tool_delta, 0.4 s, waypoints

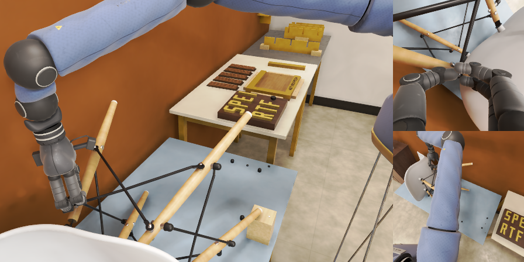R -293 535 562, 12 99 -3, 28 -6 -96, 0, tips 0 -12 159, 15 1 156, -15 13 161. Base. Camera 889, 0 51 86, 100 0 0

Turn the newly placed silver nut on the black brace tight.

R500504502496498536500t500513492i500499498m500485492 B500500500
